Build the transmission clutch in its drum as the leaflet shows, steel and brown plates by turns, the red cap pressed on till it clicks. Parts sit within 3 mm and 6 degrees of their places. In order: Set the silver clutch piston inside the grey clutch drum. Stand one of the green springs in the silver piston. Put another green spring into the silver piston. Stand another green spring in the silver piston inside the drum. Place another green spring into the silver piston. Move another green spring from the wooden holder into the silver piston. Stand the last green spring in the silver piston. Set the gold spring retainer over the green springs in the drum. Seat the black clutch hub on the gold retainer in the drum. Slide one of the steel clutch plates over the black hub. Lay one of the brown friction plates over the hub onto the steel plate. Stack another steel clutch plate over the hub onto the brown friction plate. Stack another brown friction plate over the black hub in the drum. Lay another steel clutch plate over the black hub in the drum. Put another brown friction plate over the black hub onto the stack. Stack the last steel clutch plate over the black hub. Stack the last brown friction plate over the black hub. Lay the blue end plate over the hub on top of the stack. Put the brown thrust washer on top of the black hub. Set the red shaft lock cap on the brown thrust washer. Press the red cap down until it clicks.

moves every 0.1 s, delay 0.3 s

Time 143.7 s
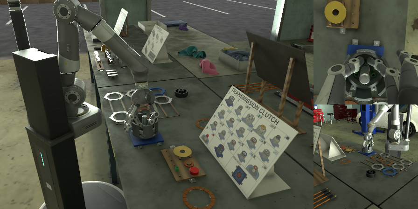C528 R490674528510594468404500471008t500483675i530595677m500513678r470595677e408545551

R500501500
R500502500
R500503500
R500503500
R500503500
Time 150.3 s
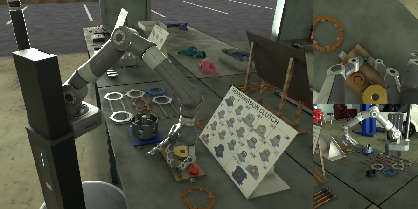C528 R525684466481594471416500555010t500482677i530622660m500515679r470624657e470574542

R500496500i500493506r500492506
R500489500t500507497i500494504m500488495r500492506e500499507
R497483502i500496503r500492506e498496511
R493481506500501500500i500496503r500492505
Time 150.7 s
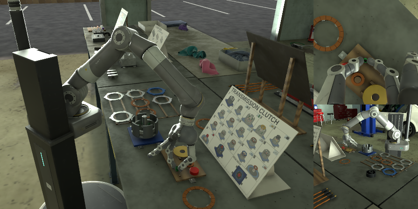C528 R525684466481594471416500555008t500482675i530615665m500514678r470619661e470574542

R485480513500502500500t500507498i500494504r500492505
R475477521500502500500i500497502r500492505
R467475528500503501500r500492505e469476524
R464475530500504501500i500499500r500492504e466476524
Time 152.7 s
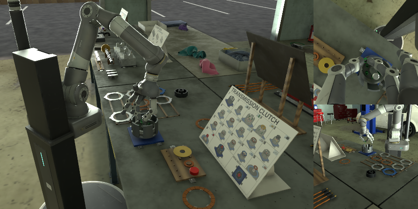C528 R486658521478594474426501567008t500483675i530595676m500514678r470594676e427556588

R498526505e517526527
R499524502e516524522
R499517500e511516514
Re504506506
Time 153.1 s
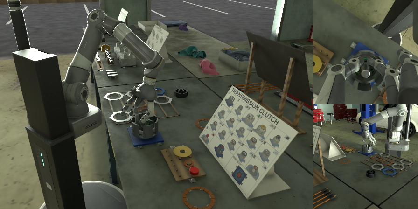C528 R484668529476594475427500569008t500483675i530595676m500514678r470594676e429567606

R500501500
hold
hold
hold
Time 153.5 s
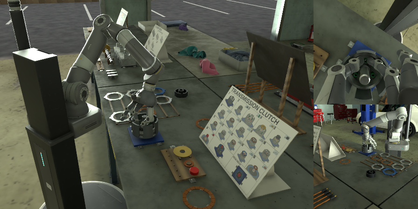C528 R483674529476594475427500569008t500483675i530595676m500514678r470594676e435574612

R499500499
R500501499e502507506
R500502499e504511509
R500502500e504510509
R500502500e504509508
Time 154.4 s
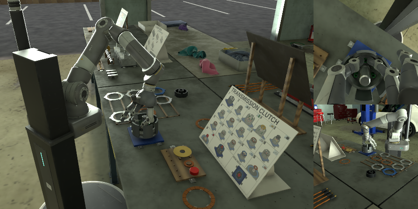C528 R483675529476594475427500569008t500483675i530595676m500514678r470594676e437579616

hold
hold
hold
Rt500505498m500491496
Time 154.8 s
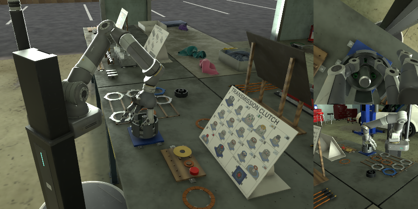C528 R483676529476594475427500569008t500483675i530595676m500514678r470594676e438582618

Rt500502499m500497499e501504504
Rt500499500m500501500
Rt500498500m500502500e501505504
Rt500497500m500503500
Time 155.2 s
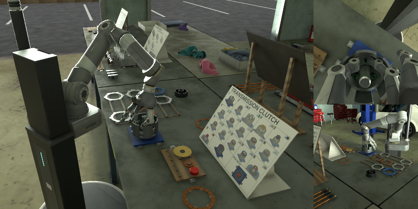C528 R483676529476594475427500569008t500483675i530595676m500514678r470594676e438582618

Rt500496500m500504500
Rm500504500
Rt500497500
Rt500496500m500505500
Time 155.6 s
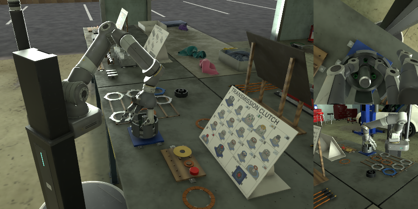C528 R483676529476594475427500569012t500481676i530595676m500516678r470594676e439584620

Rm500506501
Rm500507501
R499500499t500496501m500508502e501504503
R499499499m500509502e502507505
R499498499t500495501m500509502
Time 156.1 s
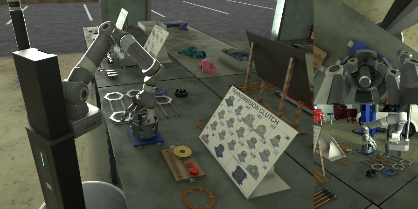C528 R483676529476594475427500569013t500479675i530595676m500515677r470594676e439584620

R499498499m500509502
Rm500509502
hold
Rt500497501m500509502
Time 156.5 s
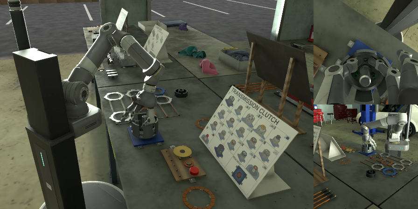C528 R484676529476594475427500569017t500477675i530595676m500517677r470594676e440586621

hold
R499498499t500492501i500508496m500515502r500509496
R498488499t500481501i500517491m500526501r500517491
R498477499t500470500i500519489m500537500r500517490
R498470499t500469498i500515490m500540498r500516489
R500469497500499500500t500472498i500510492m500535497r500514490
R505474492500495500500t500476498i500508493m500525497r500510492
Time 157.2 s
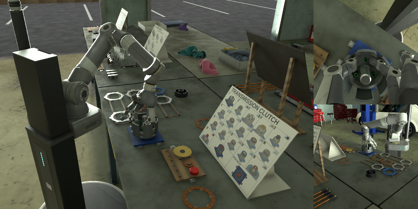C528 R484673529476594475427500569028t500472676i530604672m500523678r470603672e439585621

R511481492501489499500t500501501i500507494m500496501r500506495e493483488
R514488491502479498500t500511502m500483503e487478484
R514496489503470498500t500513502m500482503e484474479
R517503487504466498500t500509501m500489501r500501499e486471473
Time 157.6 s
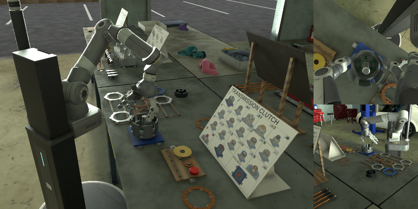C528 R485661528477594475425499566099t500441674i530620661m500563675r470621660e435580618

R520507486504466499500e491470466
R522509485504466499500
R522510484505465499500
R522510484505466500500m500499500
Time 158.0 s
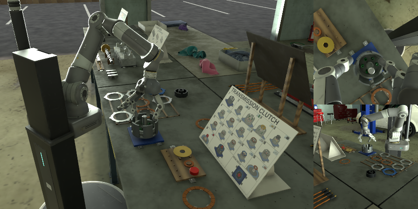C528 R492659523491596473405499530071t500452676i530625657m500546678r470624657e429568608

R523510484504466500500
R523509485504466500500e512490462
R522509485504467501500e522501478
R521509485503469502500e528507487
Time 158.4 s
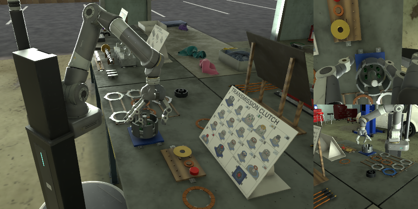C528 R501663516503598479402498478067t500454676i530625657m500544678r470625657e429557588

R521509485503470502500e529509487
R521510485503469502500e527507481
R521510485502469503500
R521510485502469503500
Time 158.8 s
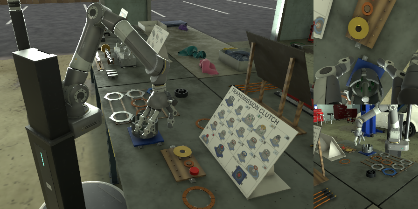C528 R511667510508599488426498433067t500454676i530625657m500544678r470625657e438556576

R522510485501467504500
R524510484501466504500
R525512485501466504500
R521513486500470503500
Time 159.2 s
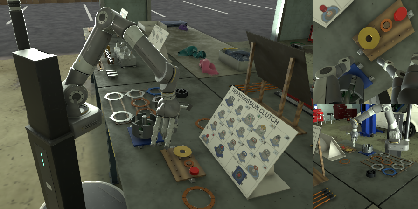C528 R520672503507600496465498406067t500454676i530625657m500544678r470625657e450560566

R515512490499478502500
R508509494499486501500
R503505498
hold
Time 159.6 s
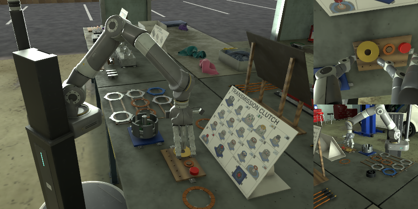C528 R531677496501600499516499401067t500454676i530625657m500544678r470625657e462567556

hold
hold
hold
R500506500
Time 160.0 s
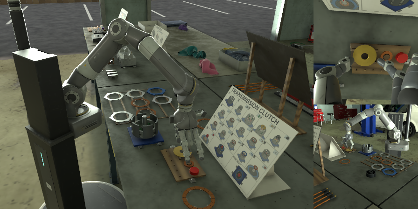C528 R533679495500600498529498404067t500454676i530625657m500544678r470625657e465569554

R500512500
R500512499
R500508499
R500504500
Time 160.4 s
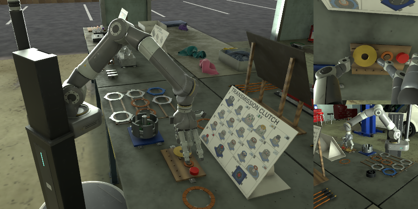C528 R533681495500600498528498404067t500454676i530625657m500544678r470625657e465569554

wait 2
Rt500504500m500496500
Rt500512500m500488500
Rt500512500m500488500
Rt500503499m500496499r500499501
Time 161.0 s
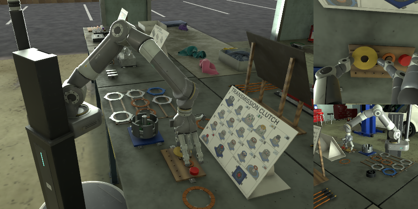C528 R533684494500600498528498404066t500454676i530625657m500544678r470625657e466570554

Rt500502499i500497502m500493498r500495504
Rt500506498i500493506m500488497r500493506
R499500501i500493506r500492506
R498495502500499500500i500492506r500492506
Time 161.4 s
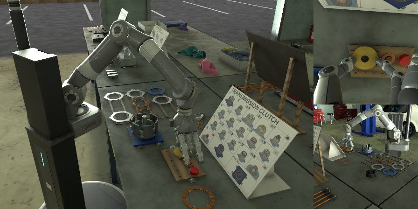C528 R533684494501600498528498404054t500461676i530625657m500539679r470625657e466570554

R496488503i500492506r500492506
R490480508500496500500i500492506r500492505
R484475514500493500500i500492505r500492505
R478471520500492500500i500492505r500492505
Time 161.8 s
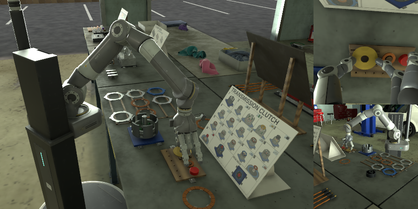C528 R533683495500600498529498404055t500461676i530617664m500538678r470616664e466570554

R473470523500491501500r500492505
R471471525500490501500i500494503r500492504
R470472526500489501500r500492504
R469476528500489501500i500495502r500494503
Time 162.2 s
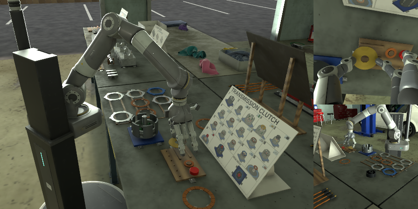C528 R526673501501600498537498407055t500461676i530606671m500538678r470606670e455561557

R467480529500489501500i500495502
R465485530501489501500i500495502
R464490531501488502500
R464495531500488502500
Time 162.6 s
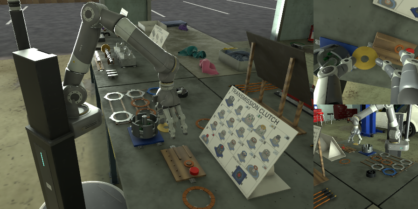C528 R513661513502600498552497414055t500461676i530600674m500538678r470596675e433551557

R466499530500490501500
R473504524500492501500
R482507516500494501500
R492505508
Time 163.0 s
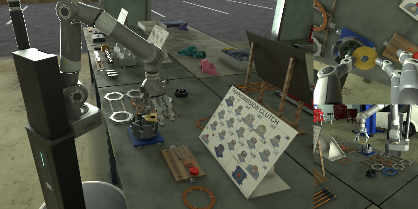C528 R498657526502600498566497425054t500461676i530595676m500538678r470595676e409545549

hold
hold
hold
R500500501
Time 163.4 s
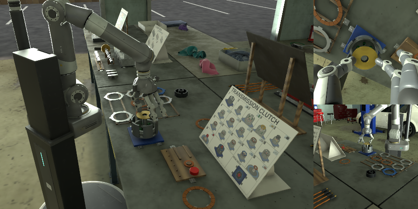C528 R489659534502600498573497431054t500461676i530595676m500538678r470595676e400545543

R500501502500500501500
R500502501
R500502500
R500504500
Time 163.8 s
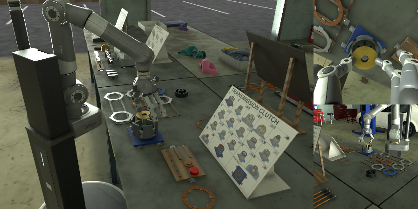C528 R489659534501600498573498431054t500461676i530595676m500538678r470595676e400545543

R500507500
R500512500
R500515500
R500519500
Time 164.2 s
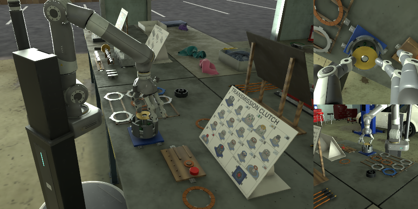C528 R489660535501600498573498431054t500461676i530595676m500538678r470595676e402545544

R500519500
R499515500
R499509500
hold
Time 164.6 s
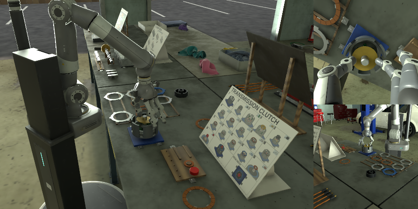C528 R489667535500600498573498431054t500461676i530595676m500538678r470595676e406545547

hold
R500500500
hold
Rt500506499
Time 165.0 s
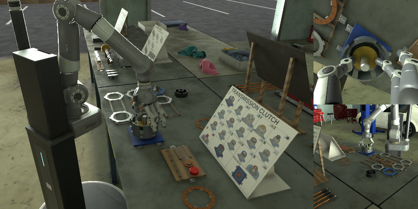C528 R489671534501600498573498431054t500461676i530595676m500538678r470595676e409545549

Rt500503499i500507497m500492498r500508496
Rt500497500i500520489m500500499r500519490
Rt500494500i500522486m500505499r500522486
Rt500494500i500521485m500506500r500520486
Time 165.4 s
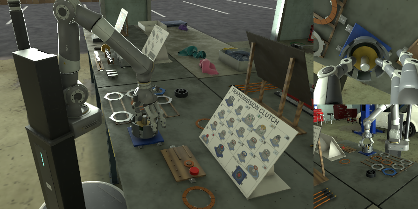C528 R489671534501600498573498431054t500461676i530595676m500538678r470595676e409545549

hold
Rr500510492
Rr500505496
Rr500503497
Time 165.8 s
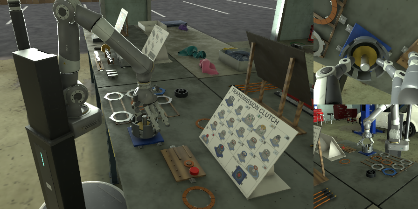C528 R489671534501600498573498431063t500456676i530621660m500542678r470617663e409545549

Rm500503500
Rr500502498
hold
hold
